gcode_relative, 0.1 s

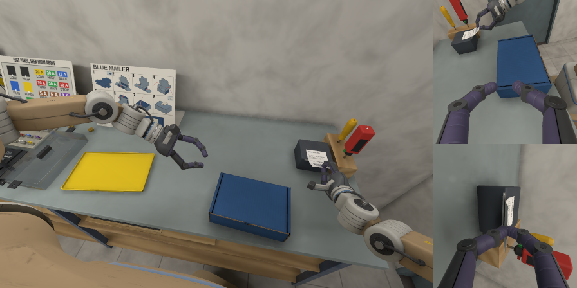R 608 -148 952, 88 21 -42, 41 10 91, 0, tips 0 -3 144, 0 7 146. L 400 232 1045, 22 -79 -57, -98 -17 -14, 22, tips 0 20 146, 0 -19 147. Base. Head 25 47. Camera 89 35 1508, 62 29 -73, 42 -91 0

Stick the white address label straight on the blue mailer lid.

T1 G91 G1 X-8.0 Y-1.5 Z6.0
T2 G91 G1 X0.0 Y0.0 Z0.0 A0.0 B0.0 C0.0 S21.9
